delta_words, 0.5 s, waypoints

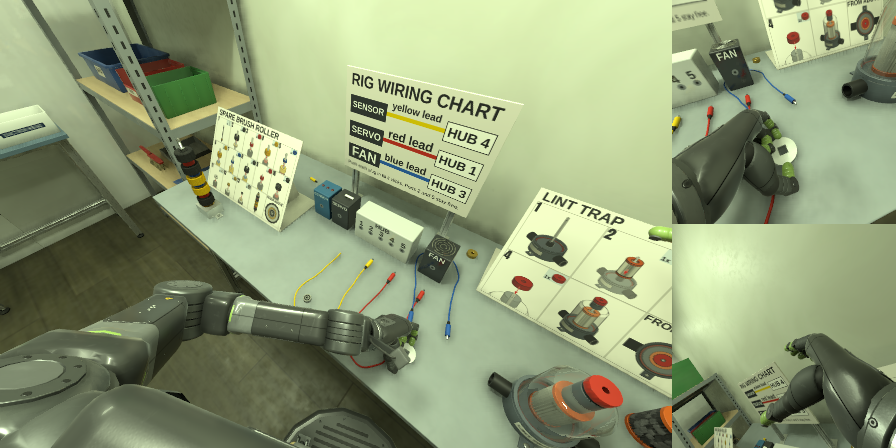R 409 193 231, -71 0 70, 65 -39 66, 96, tips 15 -12 123, 21 106 124, 4 106 125, -13 107 122, -28 104 102. L 161 631 194, 35 88 -31, -65 0 -76, 24, tips 16 -20 106, 16 -74 107, 7 -44 71, -10 -40 63, -21 -40 57. Base. Head 17 46. Camera 631, 0 72 70, 100 0 0

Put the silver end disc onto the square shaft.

R right 0 tipaway 0t500500500 L up 41 away 1 tipaway 0 close 15t500497500i500504500m500500494r500500495l500499496 B500500500
